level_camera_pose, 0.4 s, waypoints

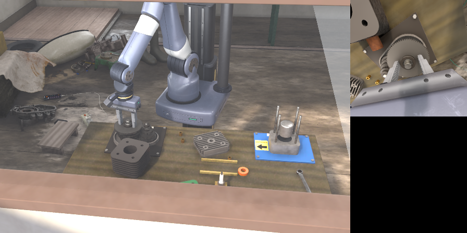R -208 873 1244, 0 100 0, -93 0 37, 51. Base. Camera 961, -1 56 83, 100 2 0
R448718561500600500407500537051 B500500500

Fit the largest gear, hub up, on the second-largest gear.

R450711560500600500407500537052
